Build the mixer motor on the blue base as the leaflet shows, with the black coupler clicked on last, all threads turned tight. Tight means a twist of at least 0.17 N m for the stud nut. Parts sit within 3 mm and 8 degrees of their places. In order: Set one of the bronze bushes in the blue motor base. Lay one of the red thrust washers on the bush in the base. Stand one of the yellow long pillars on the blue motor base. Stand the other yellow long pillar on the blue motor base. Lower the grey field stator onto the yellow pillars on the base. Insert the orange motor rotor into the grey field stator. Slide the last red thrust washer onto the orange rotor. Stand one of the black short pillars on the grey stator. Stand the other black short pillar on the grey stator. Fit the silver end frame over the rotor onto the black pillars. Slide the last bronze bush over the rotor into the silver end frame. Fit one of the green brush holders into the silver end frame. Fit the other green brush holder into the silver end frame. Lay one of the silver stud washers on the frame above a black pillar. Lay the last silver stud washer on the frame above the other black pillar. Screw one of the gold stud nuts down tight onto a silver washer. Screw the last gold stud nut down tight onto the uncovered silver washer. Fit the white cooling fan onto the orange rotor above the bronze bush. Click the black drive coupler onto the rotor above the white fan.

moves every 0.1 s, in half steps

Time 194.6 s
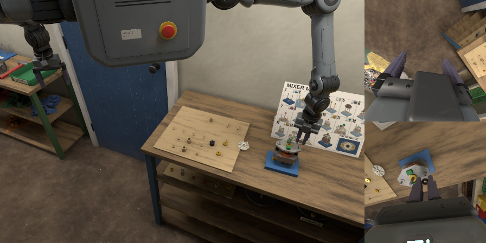C542 R632707448500600500585500448017e618567473 L365657489500600500597500522094e330559432

R503520499
hold
R500500500
hold
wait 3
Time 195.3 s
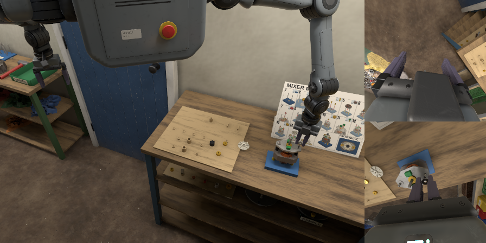C542 R632708447500600500585500448017e617569473 L365657489500600500597500522094e330559432

R501512503
R502522505499498502500
R500524504e493526506
R501520503
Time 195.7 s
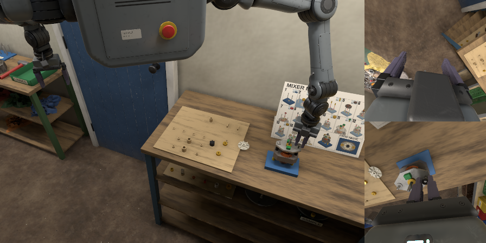C542 R633712448499600500586500449017e616573473 L365657489500600500597500522094e330560432

R501522503
R499522497
R500516500
R500508500
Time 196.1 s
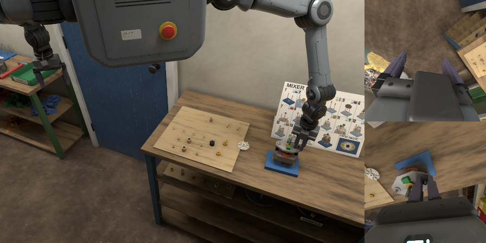C542 R633716448499600500586500449017e615578473 L365657489500600500597500522094e330560431

hold
hold
R500506500501500498510
hold
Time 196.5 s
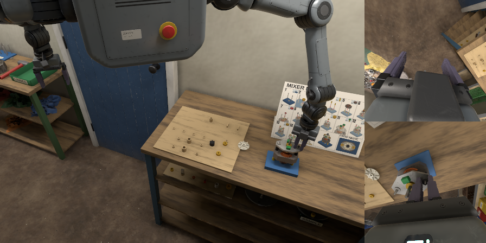C542 R633716448500600500586500449017e615578473 L365657489500600500597500522094e330560432

R500504500500500500500
hold
hold
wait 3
R500488500
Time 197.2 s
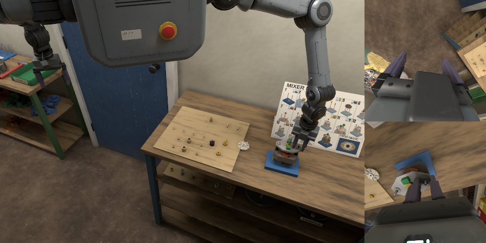C542 R633717448500600500586500448027e615578473 L365657489500600500597500522094e330560431

R500470500
R504440502
R499418502
R489420506500498500500
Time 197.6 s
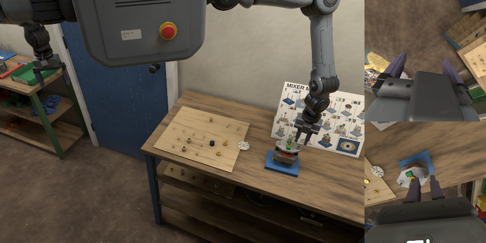C542 R633704448500600500586500449027e618565473 L365657489500600500597500522094e330560431

R471438514499494502509
R444468525499488502500
R423496535500482500500
R402518544500476500500
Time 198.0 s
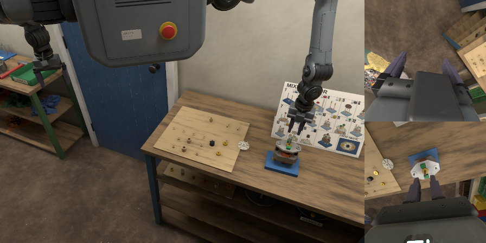C542 R621696454500600500590500456027e619554473 L365657489500600500597500522094e330560431

R393530549500474500500
R393542551500474500500
R393550549500474500500
R396556548499474502500
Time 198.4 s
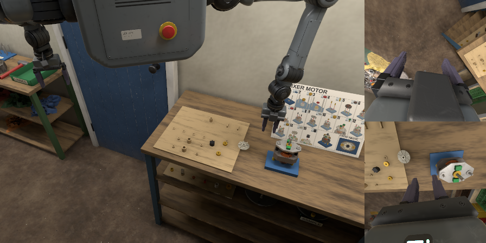C542 R598705465500600500597500476036e618563476 L365657489500600500597500522094e330560432

R401562546499474502500
R404568545500476500500e469588533
R405570543500476500500
R406572546502476501500
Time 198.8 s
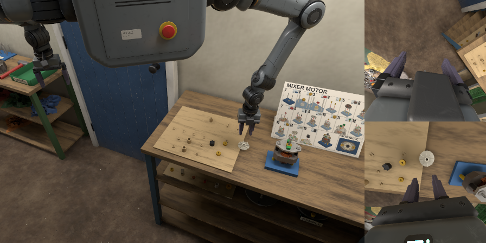C542 R576720475500600500600500495036e611582482 L365657489500600500597500522094e330559432

R410574541500476500500
R425574534500482500500
R446570526501486498500
R473554513
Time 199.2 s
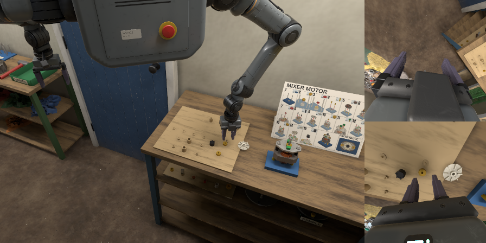C542 R559736483500600500599500510036e599600488 L365657489500600500597500522094e330559432

R490536504500498500500
R500516500
hold
R500500500
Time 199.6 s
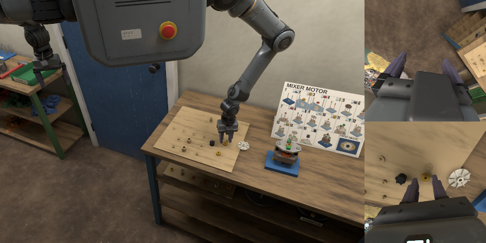C542 R558741484500600500599500511036e595604488 L365657489500600500597500522094e330559432

hold
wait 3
R500512500
R502526501
R499528502500502500500
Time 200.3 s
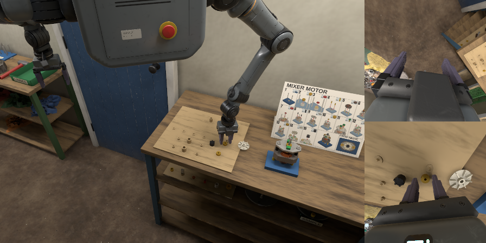C542 R558744484500600500599500511036e594606488 L365657489500600500597500522094e330559432

R499522502500504500477
R502512501500500500500
hold
R500500500500498500500
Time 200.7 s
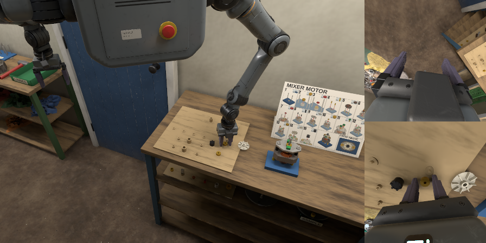C542 R558747484500600500599500511036e592608488 L365657489500600500597500522094e330559432

hold
hold
hold
hold
hold
